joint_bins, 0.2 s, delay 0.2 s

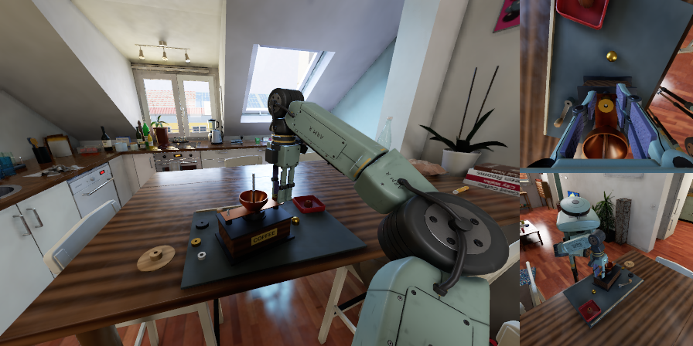R joints 37 121 -68 74 -62 115 96, 715 67 130, 2 2 -100, -72 -69 -3, 32. Torso joints 600. Base. Head 13 19. Camera 247 21 353, 92 21 -32, 22 -97 0

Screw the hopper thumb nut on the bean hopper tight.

127 128 128 128 129 128 42 68 128 128 128 128 128 128
